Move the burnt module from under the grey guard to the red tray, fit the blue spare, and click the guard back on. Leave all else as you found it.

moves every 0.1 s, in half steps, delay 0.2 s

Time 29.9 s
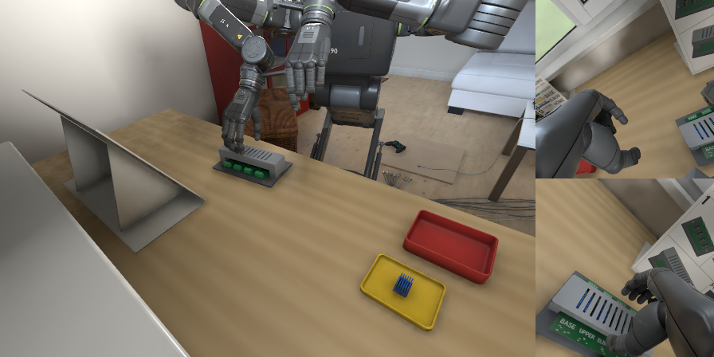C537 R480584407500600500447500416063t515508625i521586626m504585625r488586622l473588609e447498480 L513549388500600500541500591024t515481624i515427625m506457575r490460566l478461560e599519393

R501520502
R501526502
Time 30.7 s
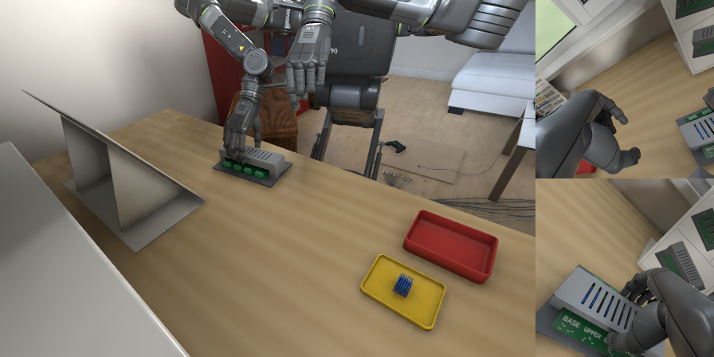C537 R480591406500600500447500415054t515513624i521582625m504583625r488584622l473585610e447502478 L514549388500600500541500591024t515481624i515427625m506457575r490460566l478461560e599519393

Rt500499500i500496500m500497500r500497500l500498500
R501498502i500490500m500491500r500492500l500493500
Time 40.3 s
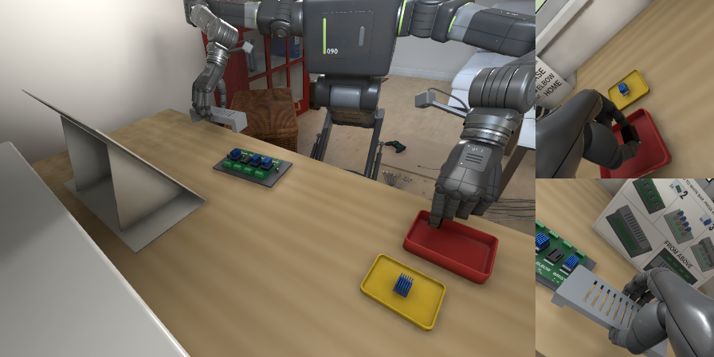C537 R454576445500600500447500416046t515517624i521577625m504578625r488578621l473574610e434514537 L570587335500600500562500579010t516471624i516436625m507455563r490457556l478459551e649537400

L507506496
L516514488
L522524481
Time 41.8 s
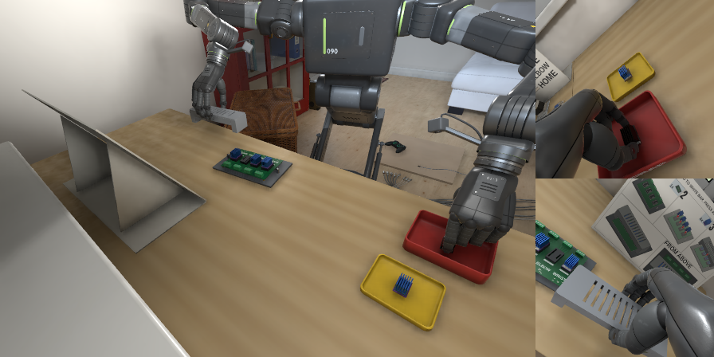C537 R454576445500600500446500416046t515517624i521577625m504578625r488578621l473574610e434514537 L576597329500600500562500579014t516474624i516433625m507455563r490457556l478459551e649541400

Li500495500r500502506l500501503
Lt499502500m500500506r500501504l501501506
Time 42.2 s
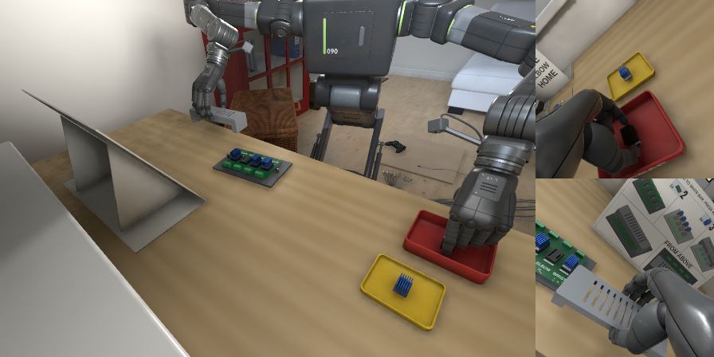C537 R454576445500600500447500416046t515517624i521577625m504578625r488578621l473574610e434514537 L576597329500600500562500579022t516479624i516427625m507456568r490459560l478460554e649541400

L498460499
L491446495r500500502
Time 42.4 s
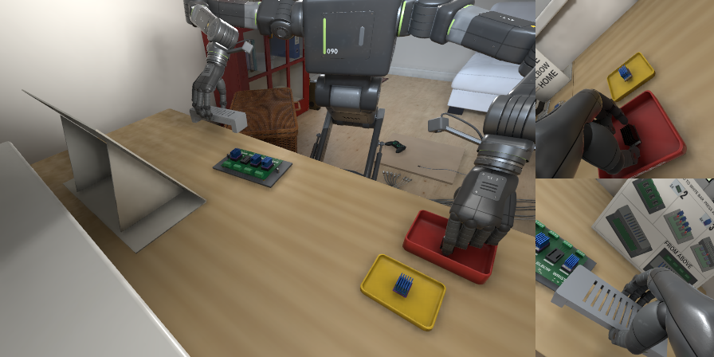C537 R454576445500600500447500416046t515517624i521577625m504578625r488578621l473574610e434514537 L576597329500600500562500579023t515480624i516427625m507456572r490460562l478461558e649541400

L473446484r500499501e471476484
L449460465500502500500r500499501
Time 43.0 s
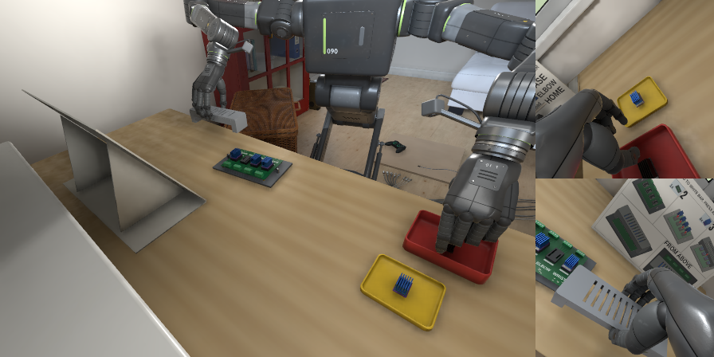C537 R454576445500600500446500416046t515517624i521577625m504578625r488578621l473574610e434514537 L564586321500600501563499577023t515480624i515427625m507456574r490460565l479461559e638536395

L438512460
L456512471
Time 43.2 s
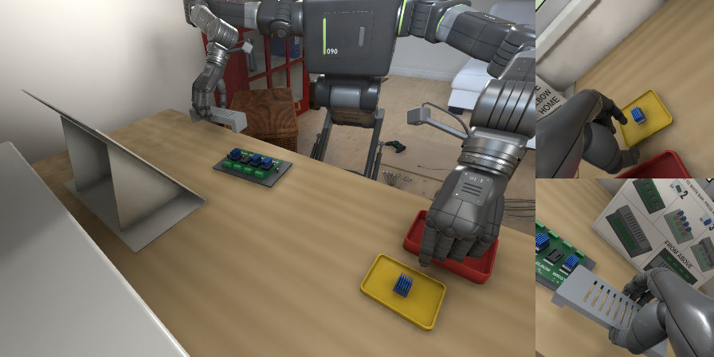C537 R454576445500600500446500416046t515517624i521577625m504578625r488578621l473574610e434514537 L556587315500600501564499576023t515480624i515427625m507456574r490460566l479461559e626537393

L476508483
hold
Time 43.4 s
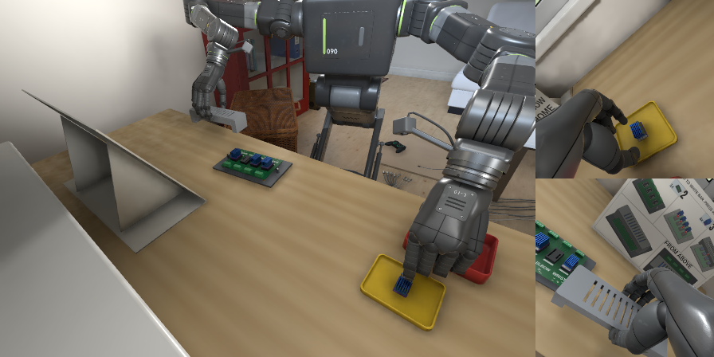C537 R454576445500600500446500416046t515517624i521577625m504578625r488578621l473574610e434514537 L550588312500600501565499576023t515480624i515427625m507456574r490460566l479461559e614537392

L501498498
hold
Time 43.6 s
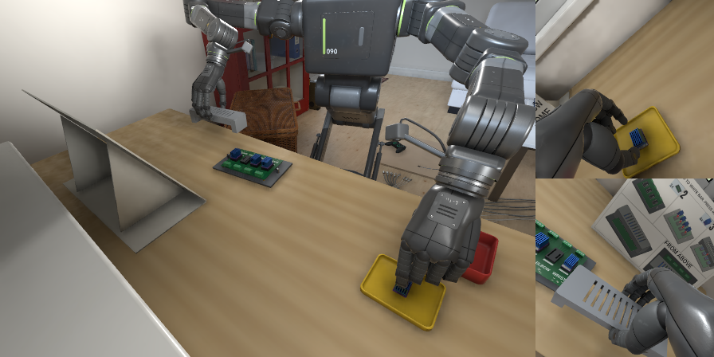C537 R454576445500600500447500416046t515517624i521577625m504578625r488578621l473574610e434514537 L547589310500600501564499576023t515480624i515427625m507456574r490460566l479461559e607537392

hold
L502510501
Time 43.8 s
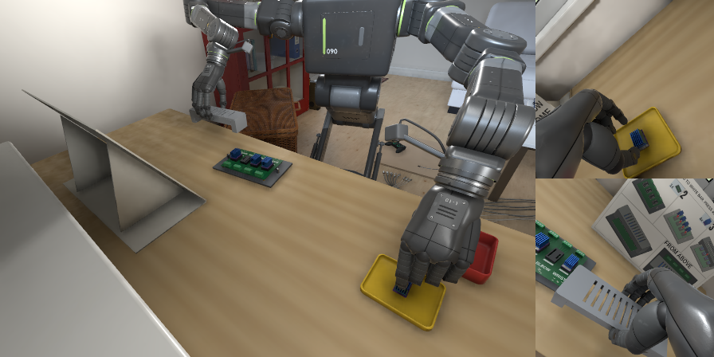C537 R454576445500600500447500416046t515517624i521577625m504578625r488578621l473574610e434514537 L548589310500600501564499577023t515480624i515427625m507456574r490460566l479461559e606537393

L502522501
L504526501
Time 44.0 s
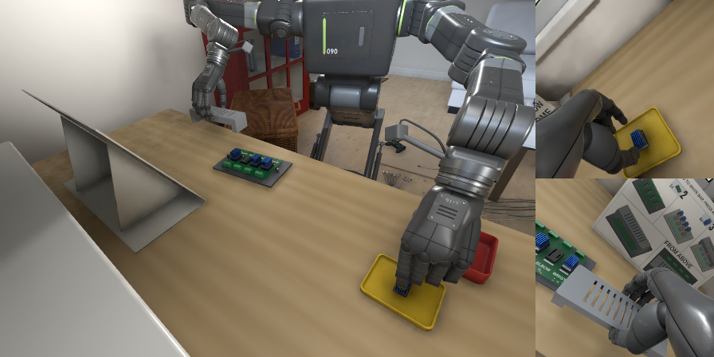C537 R454576445500600500447500416046t515517624i521577625m504578625r488578621l473574610e434514537 L547589310500600500564500577023t515480624i515427625m507456574r490460566l479461559e606537393

L504526501t500498500i500503500
L504524501t500492500i500509500
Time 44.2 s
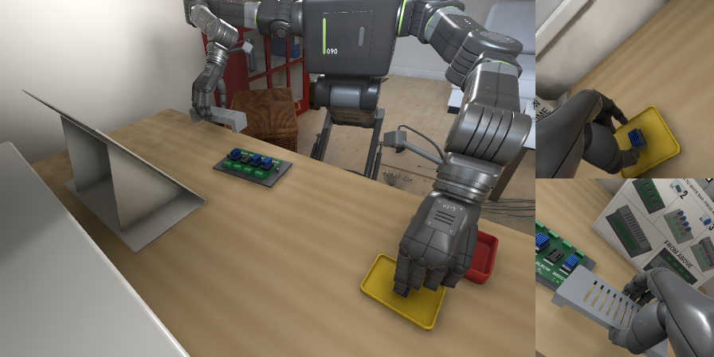C537 R454576445500600500446500416046t515517624i521577625m504578625r488578621l473574610e434514537 L547592309500600500564500577023t515480624i515427625m507456574r490460566l479461559e605538393

L502520501t500489500i501512500
L501510502t500489500i501511500
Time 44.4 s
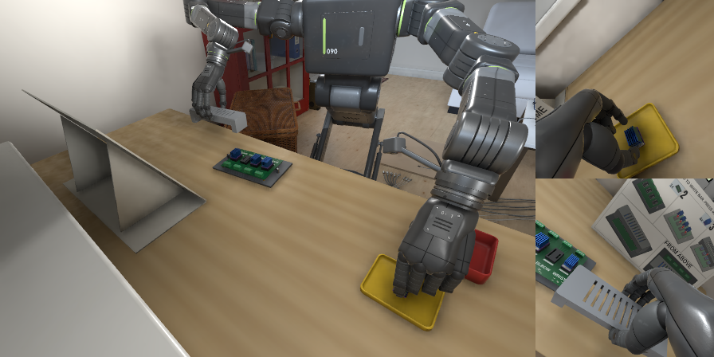C537 R454576445500600500446500416046t515517624i521577625m504578625r488578621l473574610e434514537 L548595309500600500564499577021t515479624i515428625m507456574r490460566l479461559e605540393

Lt500498500i500503500
Lt501495498i501508497
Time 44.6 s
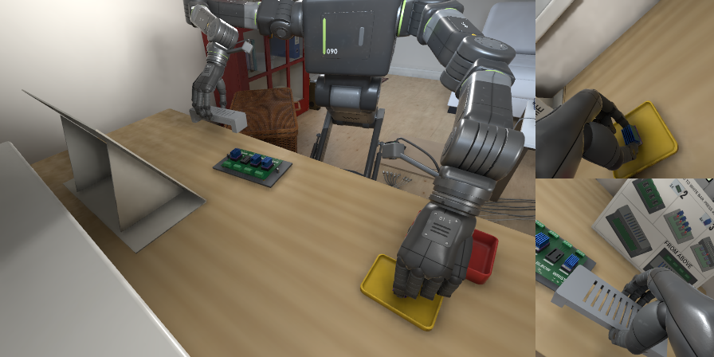C537 R454576445500600500447500416046t515517624i521577625m504578625r488578621l473574610e434514537 L548597309500600500564500577012t515473624i515435626m507456574r490460566l479461559e603541393

Lt502487495i503516494m500500497r500500497l500500498
Lt503480493i504521492l501500497
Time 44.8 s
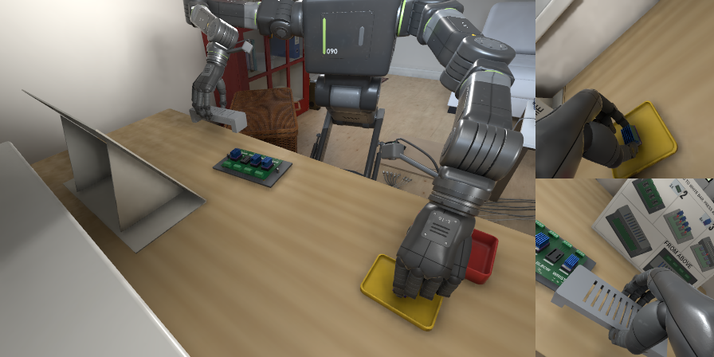C537 R454576445500600500447500416046t515517624i521577625m504578625r488578621l473574610e434514537 L548597309500600500564500577012t515473625i515435626m507456574r490460566l479461559e604541393

Lt502479494i503519493m500500497r500500497
Lm500500497r500500497l501499497
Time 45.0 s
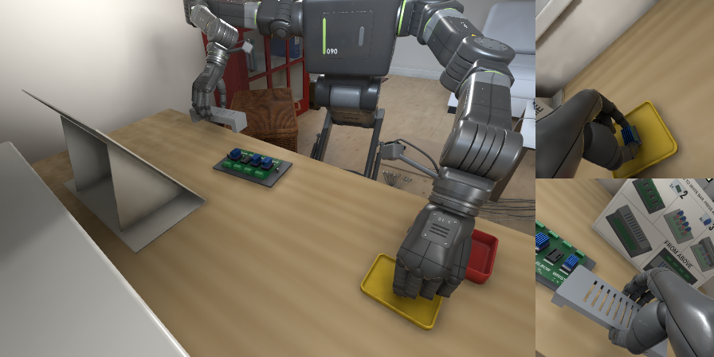C537 R454576445500600500447500416046t515517624i521577625m504578625r488578621l473574610e434514537 L548597309500600500564500577011t515473624i516437625m507456572r490460564l479461558e604541393

L504498501i502519493m500500497r500500497
Lm500500497l500500498
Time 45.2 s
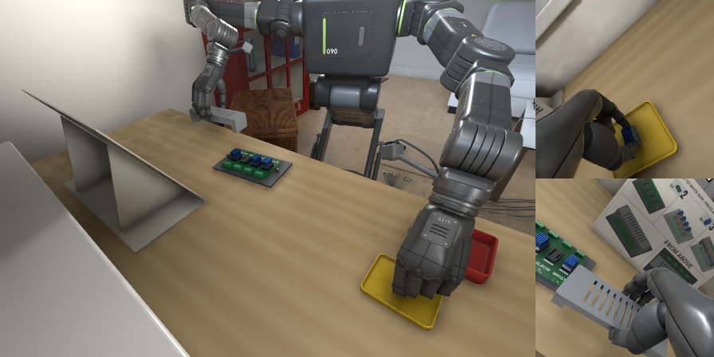C537 R454576445500600500447500416046t515517624i521577625m504578625r488578621l473574610e434514537 L548597309500600500564500577010t515472624i516437625m507456571r490460562l479461556e604541393

Lm500500497r500500497l500500498
hold
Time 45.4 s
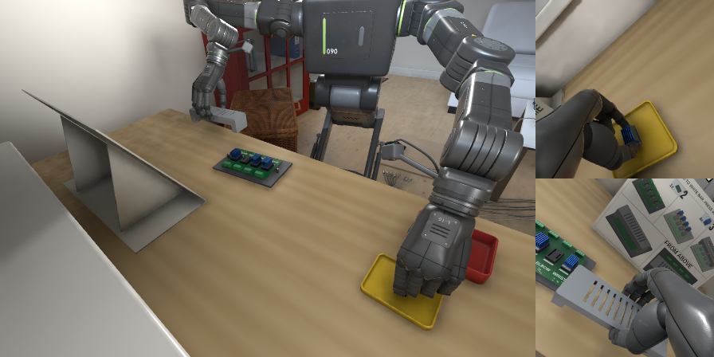C537 R454576445500600500447500416046t515517624i521577625m504578625r488578621l473574610e434514537 L548597309500600500564500577010t515472624i515437625m507456568r490460560l479460555e604541393

Lm500500497r500499498l500499498
hold
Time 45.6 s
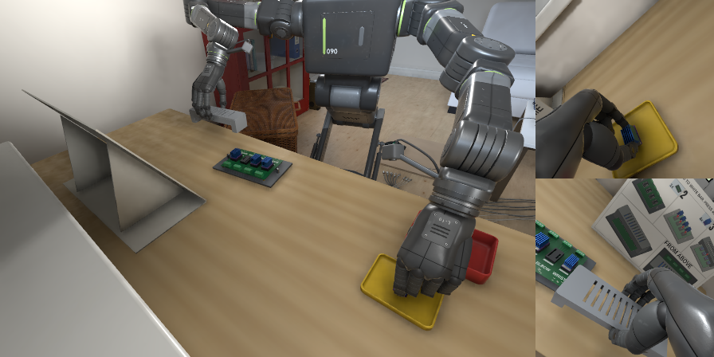C537 R454576445500600500447500416046t515517624i521577625m504578625r488578621l473574610e434514537 L548597309500600500564499577010t515472624i515437625m507456567r490460559l479460554e603541393

L504490501m500500497r499499499
L504474501
L500450506m500499498r500499499l500499499
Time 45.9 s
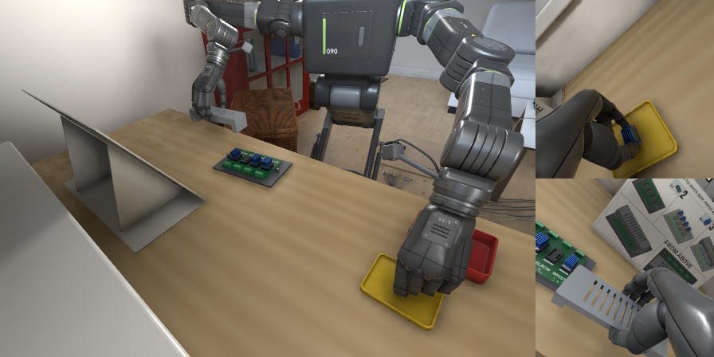C537 R454576445500600500446500416046t515517624i521577625m504578625r488578621l473574610e434514537 L548597309500600500564499577010t515472624i515437625m507456565r491459558l479460552e603541393

L494428513e527464493
L481422530e533460493
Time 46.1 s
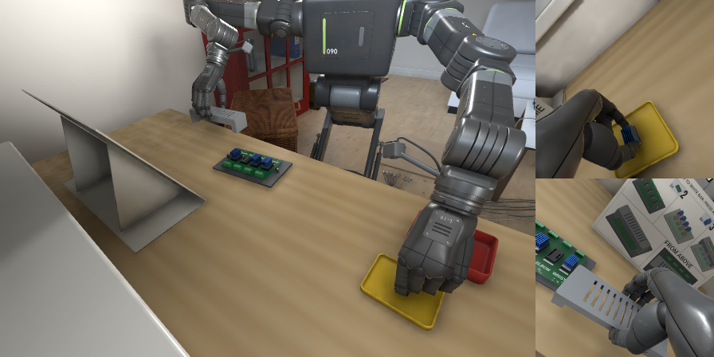C537 R454576445500600500447500416046t515517624i521577625m504578625r488578621l473574610e434514537 L548595309500600500564499577011t515472624i515437625m507456563r490459557l479459552e604540393

L465436553500498500500r499499499
L451460572500496500500
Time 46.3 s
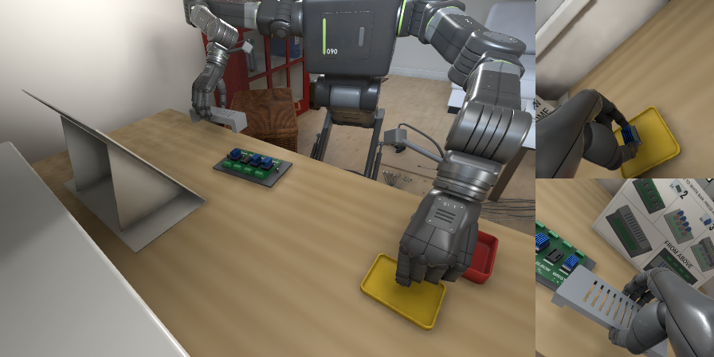C537 R454576445500600500447500416046t515517624i521577625m504578625r488578621l473574610e434514537 L547589310500600500564500577011t515472624i515437625m507455562r490459557l478459551e607537392

L444482584500496500500
L440496591502496501500
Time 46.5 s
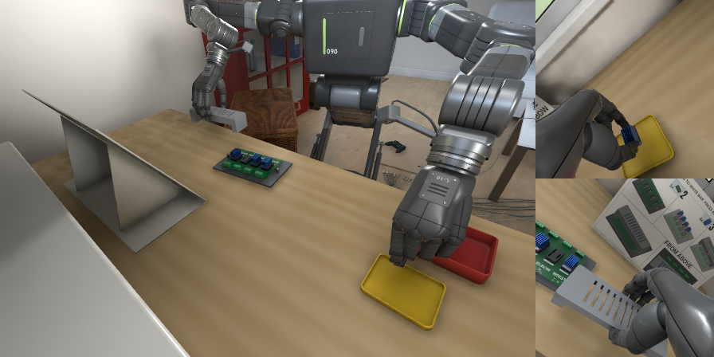C537 R454576445500600500447500416046t515517624i521577625m504578625r488578621l473574610e434514537 L544582315500600500564500577011t515472624i515437625m507455562r490458557l478459551e611533392

L437500593501496502500
L438500591501496502500e487494501
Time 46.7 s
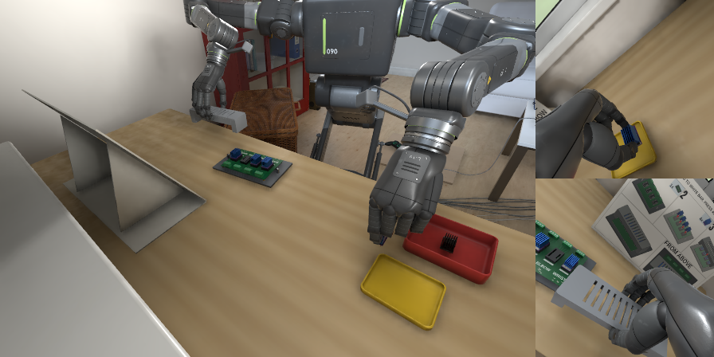C537 R454576445500600500447500416046t515517624i521577625m504578625r488578621l473574610e434514537 L538580323501600500563500578011t515472624i515437625m507455562r490458556l478458551e614532392

L436500590502496501500e477492502
L436498590500496500500e466494501
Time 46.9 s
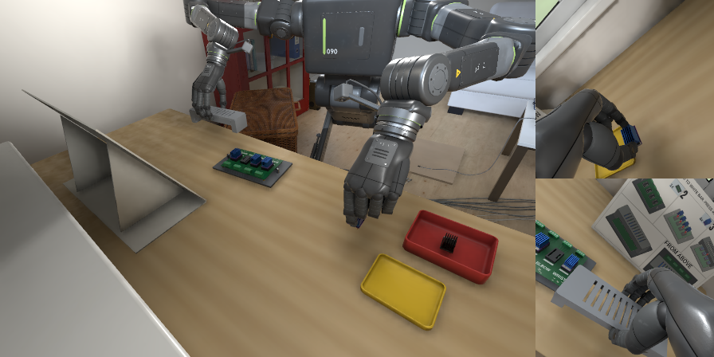C537 R454576445500600500447500416046t515517624i521577625m504578625r488578621l473574610e434514537 L533580331500600500562500579011t515472624i515437625m507455562r490458556l478458551e615533392

Rt502537488r500494500 L437502593500496500500e463500500
L438500591500496500500e456500502
